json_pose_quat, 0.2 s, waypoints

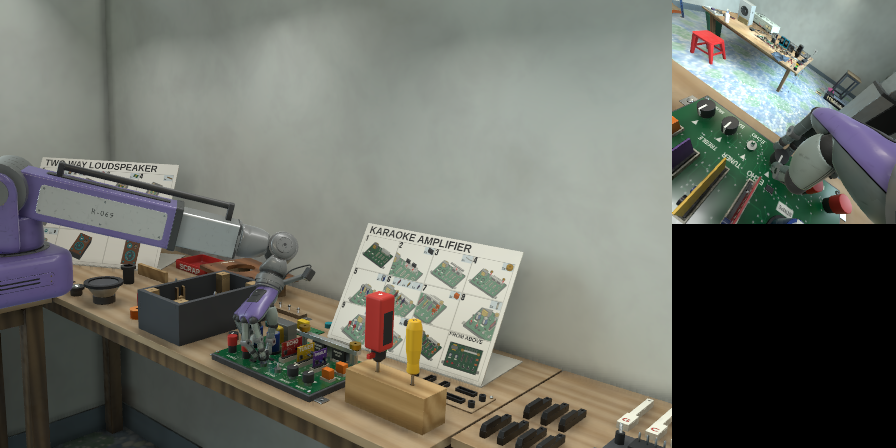R 412 -390 49, 3 -17 -98, -99 -11 -1, 14, tips 14 32 121, 25 60 122, 5 61 123, -8 29 64, -17 31 56. Base. Camera -577 -1536 646, 71 67 -21, 69 -72 3
{"arm": {"position": [0.412, -0.390, 0.049], "rotation": [0.057, 0.743, -0.663, 0.068], "gripper": 0.014, "thumb": [0.014, 0.032, 0.121], "index": [0.025, 0.060, 0.122], "middle": [0.005, 0.061, 0.123], "ring": [-0.008, 0.029, 0.064], "little": [-0.017, 0.031, 0.056]}, "base": [0.000, 0.000, 0.000]}

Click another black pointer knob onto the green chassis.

{"arm": {"position": [0.412, -0.390, 0.045], "rotation": [0.056, 0.743, -0.663, 0.068], "gripper": 0.000, "thumb": [0.018, 0.058, 0.109], "index": [0.022, 0.048, 0.118], "middle": [0.005, 0.048, 0.117], "ring": [-0.008, 0.029, 0.063], "little": [-0.017, 0.031, 0.057]}}
